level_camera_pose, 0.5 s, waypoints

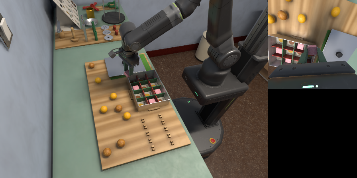R -9 625 641, -1 100 0, -59 -1 80, 32. Base. Camera 749, 2 77 64, 100 -3 0
R498656410499600500441499580032 B500500500

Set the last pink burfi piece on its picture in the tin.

R520657417500600500514500599031
